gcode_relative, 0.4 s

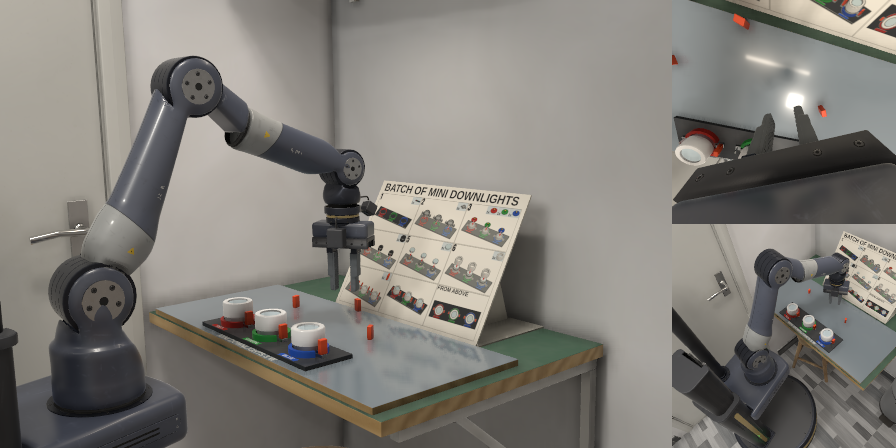R 514 -153 102, -1 -1 -100, 28 -96 0, 30. Base. Camera -649 -1051 453, 78 61 -16, 61 -79 -3

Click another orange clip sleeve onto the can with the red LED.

G91 G1 X89.0 Y44.5 Z-12.6 A0.0 B0.1 C-30.2 S30.3
